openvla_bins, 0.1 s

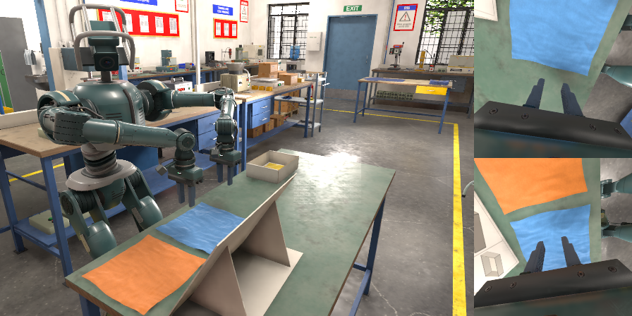R -164 140 1058, 0 94 34, -83 -19 53, 34. L -45 84 1220, -1 94 34, -82 -20 53, 34. Base. Camera 621, 1 -94 -33

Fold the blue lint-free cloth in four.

128 128 128 128 128 128 78 128 128 128 128 128 128 79 128 125 128
